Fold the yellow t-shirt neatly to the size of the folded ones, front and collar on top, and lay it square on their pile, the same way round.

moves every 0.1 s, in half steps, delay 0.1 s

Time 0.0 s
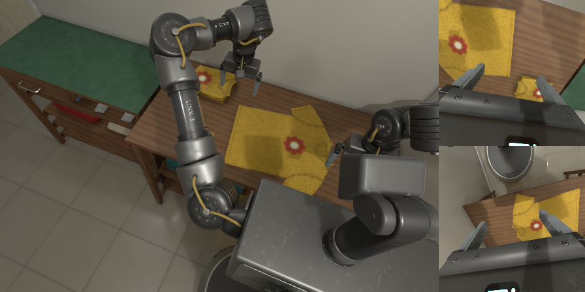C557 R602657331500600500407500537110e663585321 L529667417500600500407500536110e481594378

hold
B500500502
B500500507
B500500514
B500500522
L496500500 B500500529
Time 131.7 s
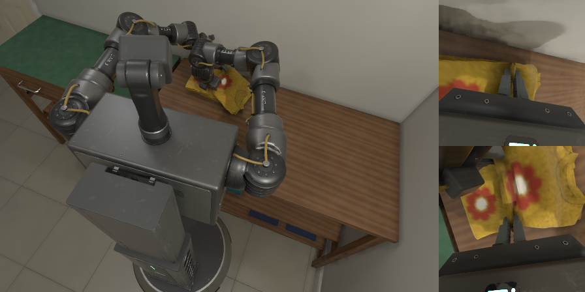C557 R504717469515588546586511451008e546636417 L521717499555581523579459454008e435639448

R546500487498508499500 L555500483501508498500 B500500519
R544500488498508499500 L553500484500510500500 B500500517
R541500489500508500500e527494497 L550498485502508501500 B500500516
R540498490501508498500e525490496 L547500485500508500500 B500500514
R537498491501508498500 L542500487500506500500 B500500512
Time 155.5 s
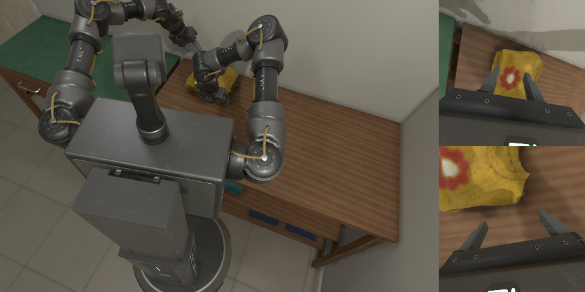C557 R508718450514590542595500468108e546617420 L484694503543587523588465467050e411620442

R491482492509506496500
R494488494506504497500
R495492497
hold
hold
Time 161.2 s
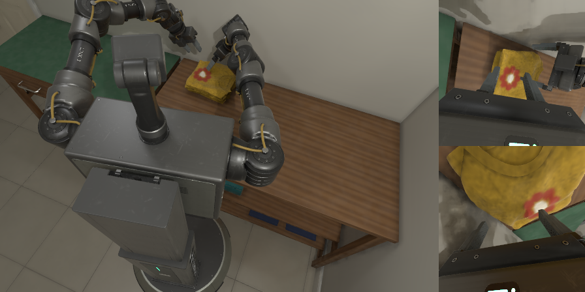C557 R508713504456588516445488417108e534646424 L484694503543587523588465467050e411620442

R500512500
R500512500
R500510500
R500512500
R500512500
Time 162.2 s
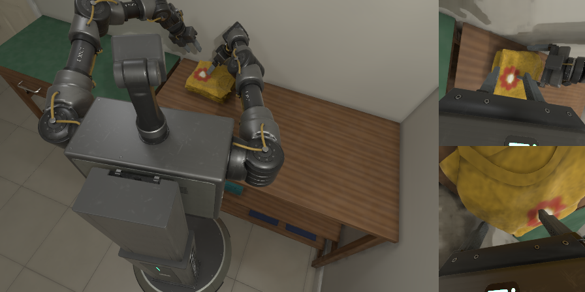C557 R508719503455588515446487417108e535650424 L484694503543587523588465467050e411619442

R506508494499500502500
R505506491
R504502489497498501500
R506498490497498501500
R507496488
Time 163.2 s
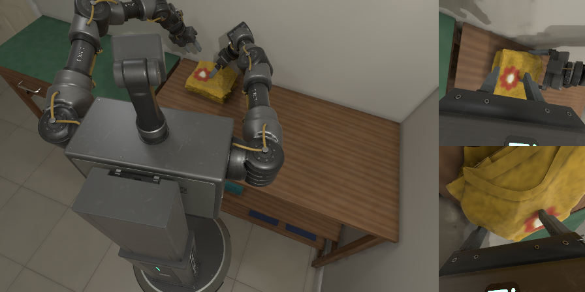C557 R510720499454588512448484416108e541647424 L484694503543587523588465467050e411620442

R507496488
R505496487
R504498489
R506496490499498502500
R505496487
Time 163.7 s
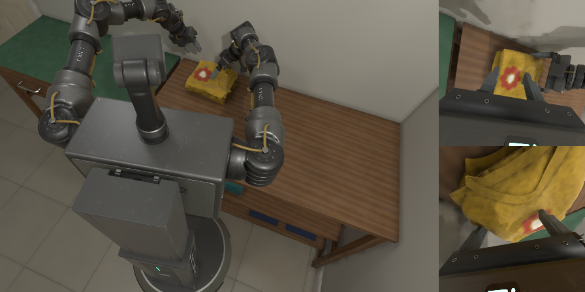C557 R512720496453588511448483416108e548645423 L484694503543587523588465467050e411620442

R505498487
R505500487
R504500489
R504498489
R502498488
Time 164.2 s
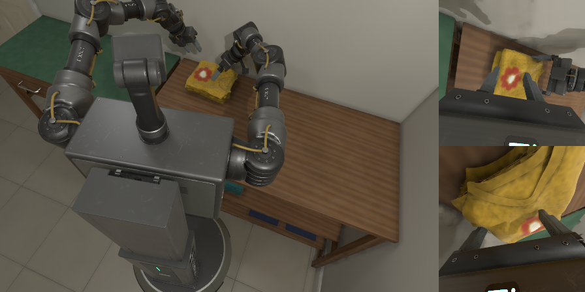C557 R513719493453588511449483416108e554644422 L484694503543587523588465467050e411620442

R503498486
R503498486
R502498488
R501500489
hold
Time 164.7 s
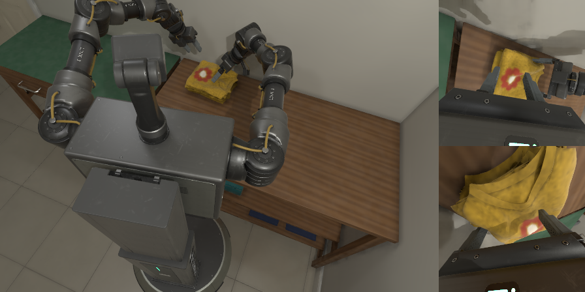C557 R514719490453588511448483416108e559643421 L484694503543587523588465467050e411620442

hold
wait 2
R503500499
R504500500
R509500500498500499500
R511498501
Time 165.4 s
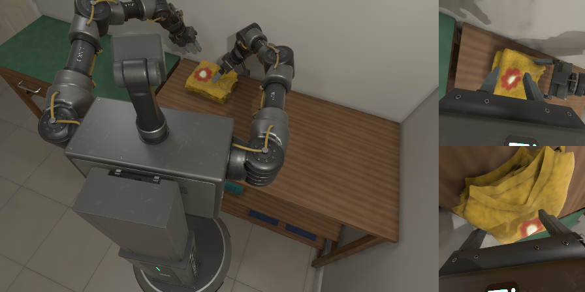C557 R514719490453588511448482416108e561643421 L484694503543587523588465467050e411620442

R516498504498498499500
R519500506
R523500508498500499500
R525500509
R525500509
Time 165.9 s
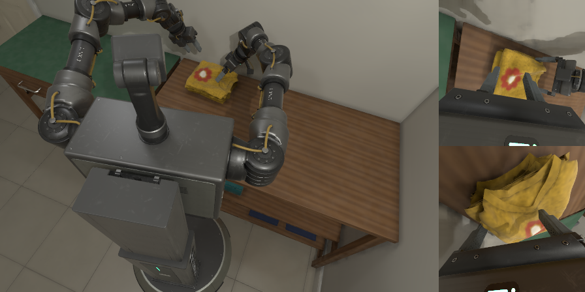C557 R519719491454588509449482416108e558643422 L484694503543587523588465467050e411620442

R524498507
R526498503
R527498501
R526500499
R525498496
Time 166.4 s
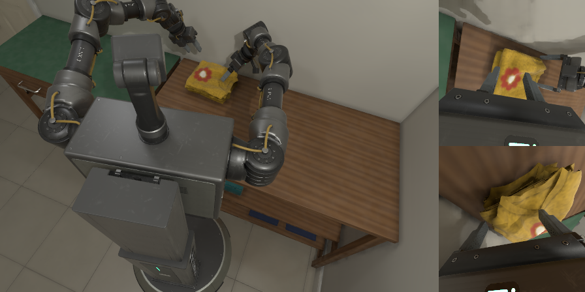C557 R526719492454588509449481416108e558643422 L484694503543587523588465467050e411620442

R526496494
R527494492
R526494490503500499500
R524492490
R521488491
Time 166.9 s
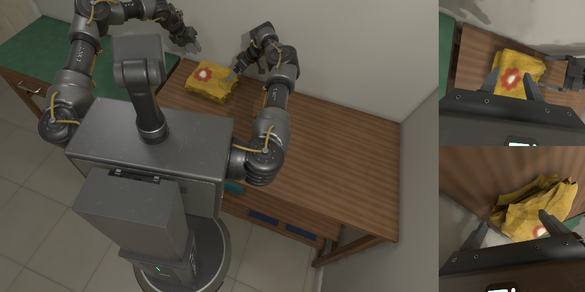C557 R532718491454588510449483416108e564642420 L484694503543587523588465467050e411620442

R515486494500502500500
R509484496
R506482494501502498500
R506478494503500499500
R504474493503500499500
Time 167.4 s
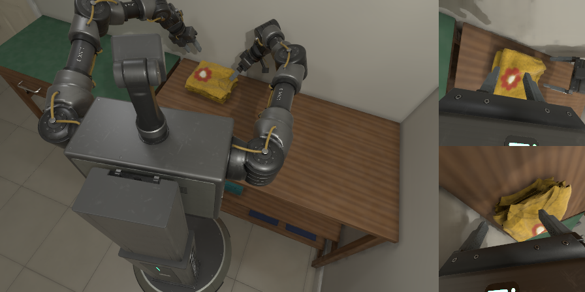C557 R535714489455588511448484416108e571639418 L484694503543587523588465467050e411620442

R504472493
R501474494
R500478496503502499500
R499482497
R500486496
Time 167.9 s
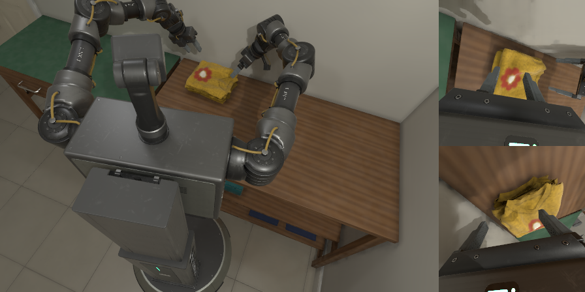C557 R535708488455588514447486417108e575635416 L484694503543587523588465467050e411620442

R499492497
R498496499
hold
hold
hold
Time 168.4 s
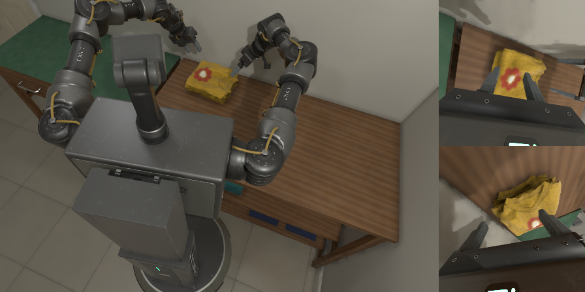C557 R535707488455588513447486417108e575634416 L484694503543587523588465467050e411620442

R501500498 L503500499502500501500
R504498497 L505502498
R506496494 L509502496502500501500
R508494493 L515504494501498503500
R510494490 L520506493503498504500
R513492489 L526508494504496505500
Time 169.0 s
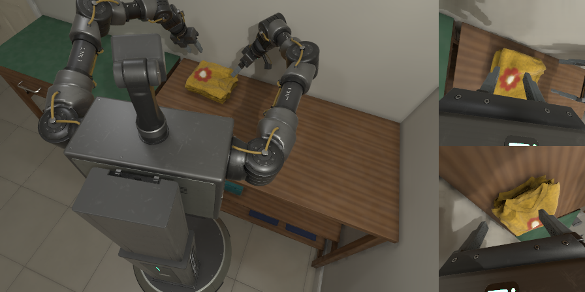C557 R536706487455588513447486417108e577634415 L486694502542587524588467467050e412620442

R514492487503500499500 L531510494503496506500
R515490486 L534512492505496507497
R518490485503502499500 L540516490507494508500
R519488483 L543520490507494508500e555500492
R516488484 L545522489506494510500
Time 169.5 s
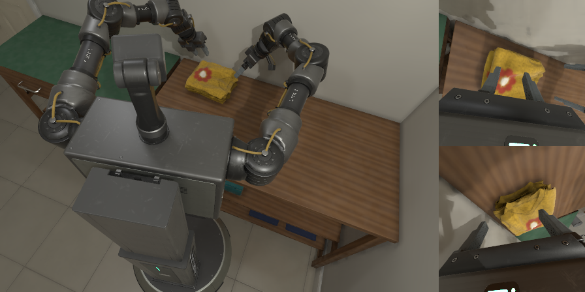C557 R540704484456588515446487417108e583633412 L494697500536589529591473469047e421620442

R516490484 L546520492506494510500
R513494485503500499500 L546522492506494510500
R515494486 L546524492505494512500
R512494486 L549524491505494512500
R511494488 L552526490505494512500
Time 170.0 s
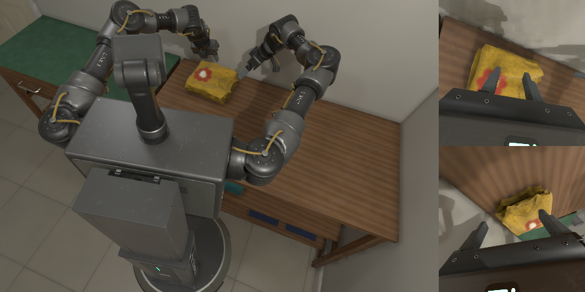C557 R543702480456588517446489417108e590632408 L505703498527590534595482473047e438623439

R509494489 L548528493504494514500
R508496491 L540530495504494514500e586548466
R504496493 L528530500503496511500
L515532502502498508500
L507530504
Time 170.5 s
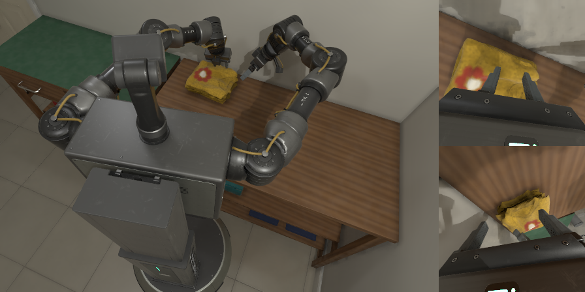C557 R546701477456588517446489417108e593631405 L516710497516591538597493477047e459632431

L503528504
R500500500 L503524504
L501520503
L501514503502500501497
L501510503500500500496
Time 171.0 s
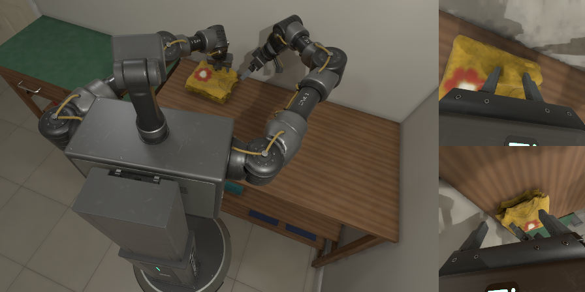C557 R546701477456588517446489417108e593631405 L517717498514591538597495477047e463639429

L500504500500500500509
hold
hold
L500500500
hold
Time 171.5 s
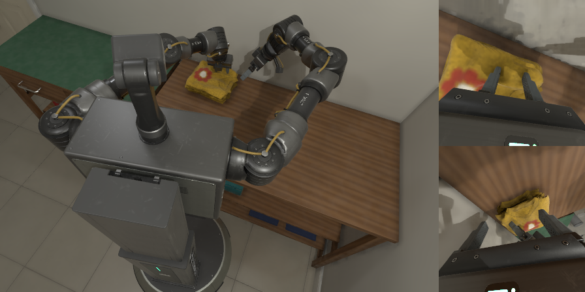C557 R546701477456588517446489417108e593631405 L517718498514591539597495477046e464640428

hold
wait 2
L499502502501498498500
L500504504
L501504507504498497500
L502504508
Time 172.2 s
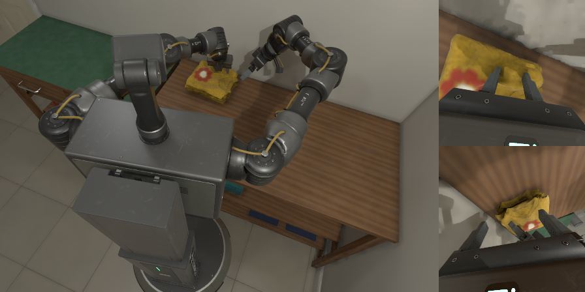C557 R546701477456588517446489417108e593631405 L517718498514591539597495478046e464641428

L502506508505500498500
L504506509505500498500
L504504509
L503502506503500499500
hold
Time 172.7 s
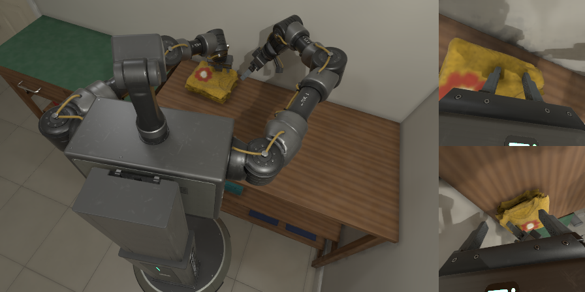C557 R546701477456588517446489417108e593631405 L518719500515589543597494478046e464643428

hold
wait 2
L500502500
L500500500
L500496500
L500490500
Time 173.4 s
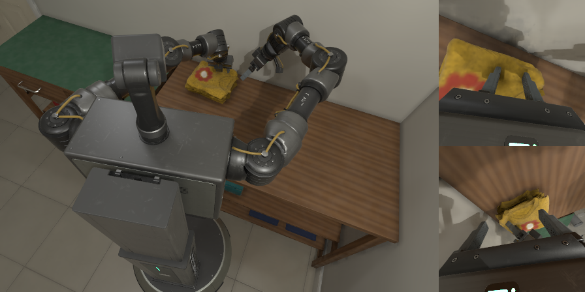C557 R546701477456588517446489417108e593631405 L518719501515589543597495478046e464643428

L500484500
L500478500
L500470500499500497500
L497464501
L496460500498502495500
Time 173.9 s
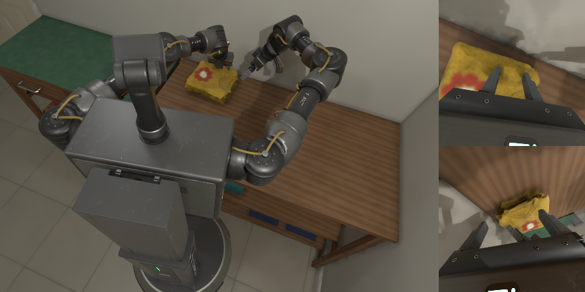C557 R546701477456588517446489417108e593631405 L518714501516589543597494478046e463640429

L489460499497504494503
L478458499493504492500
L466458499492506489504
L457462499492506489500
L452464500492506489500
